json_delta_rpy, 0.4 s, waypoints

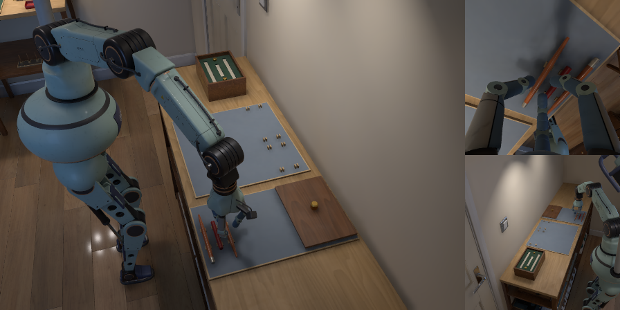R 339 -583 48, 0 0 -100, -100 1 0, 28, tips 0 -22 147, 19 11 147, -19 11 146. Base. Camera 178 -1275 952, 19 71 -67, 96 -28 -3

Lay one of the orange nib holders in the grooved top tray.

{"arm": {"position": {"x": -2.4, "y": 2.3, "z": -26.4}, "thumb": {"thumb_x": 0.0, "thumb_y": -0.2, "thumb_z": 0.0}, "index": {"index_x": -0.3, "index_y": -0.2, "index_z": 0.1}, "middle": {"middle_x": -0.3, "middle_y": 0.1, "middle_z": 0.1}}, "base": {"forward": 0.0, "left": 0.1, "turn_left": 0.0}}
